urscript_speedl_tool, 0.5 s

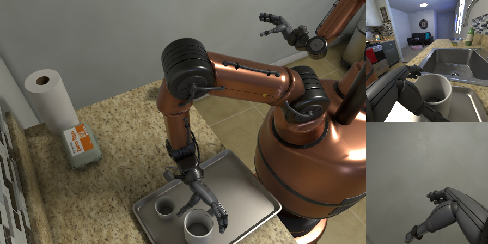R 298 663 1009, -99 10 13, 11 -19 98, 81, tips 13 -10 103, 18 89 104, 3 90 105, -11 90 102. L 44 818 308, -22 70 -68, -92 9 38, 81, tips 13 22 96, 18 -101 97, 3 -101 98, -10 -102 95. Camera 905, 0 78 63, 100 0 0

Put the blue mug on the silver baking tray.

speedl(in_tool([0.000, 0.000, 0.000, 0.00, 0.00, 0.00]), a=5) # right
rq_move(0) # right
set_thumb([0.000, 0.000, 0.000]) # right
set_index([0.000, 0.000, 0.000]) # right
set_middle([0.000, 0.000, 0.000]) # right
set_ring([0.000, 0.000, 0.000]) # right
speedl(in_tool([-0.009, 0.018, -0.143, -0.01, 0.00, 0.01]), a=5) # left
rq_move(0) # left
set_thumb([0.001, 0.007, -0.005]) # left
set_index([0.000, -0.008, -0.006]) # left
set_middle([0.000, -0.006, -0.005]) # left
set_ring([-0.001, -0.009, -0.007]) # left
